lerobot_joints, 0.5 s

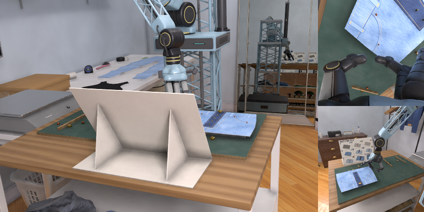R joints 18 53 46 116 -70 36 43, 631 196 80, 8 5 -100, 84 53 10, 20, tips 0 -23 158, 30 124 157, 0 20 161, -30 122 159. Torso joints 580. Base. Camera 1952 776 520, -86 -43 -29, -43 90 -7
{"j1.pos": 18.2, "j2.pos": 53.4, "j3.pos": 46.4, "j4.pos": 116.3, "j5.pos": -69.6, "j6.pos": 36.2, "j7.pos": 43.0, "grip.pos": 13, "thumb_x.pos": 0.0, "thumb_y.pos": -23.1, "thumb_z.pos": 158.3, "index_x.pos": 30.3, "index_y.pos": 124.5, "index_z.pos": 156.9, "middle_x.pos": 0.0, "middle_y.pos": 20.2, "middle_z.pos": 160.6, "ring_x.pos": -30.3, "ring_y.pos": 122.2, "ring_z.pos": 159.2, "t1.pos": 580.2, "forward.pos": 0.0, "left.pos": 0.0, "turn_left.pos": 0.0}

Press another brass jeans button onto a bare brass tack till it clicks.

{"j1.pos": 29.6, "j2.pos": 54.6, "j3.pos": 45.2, "j4.pos": 111.2, "j5.pos": -65.1, "j6.pos": 37.3, "j7.pos": 35.5, "grip.pos": 13, "thumb_x.pos": 0.0, "thumb_y.pos": -23.5, "thumb_z.pos": 158.3, "index_x.pos": 30.3, "index_y.pos": 124.1, "index_z.pos": 157.4, "middle_x.pos": 0.0, "middle_y.pos": 19.8, "middle_z.pos": 160.5, "ring_x.pos": -30.3, "ring_y.pos": 125.6, "ring_z.pos": 155.9, "t1.pos": 580.3, "forward.pos": 0.1, "left.pos": 0.0, "turn_left.pos": 0.0}
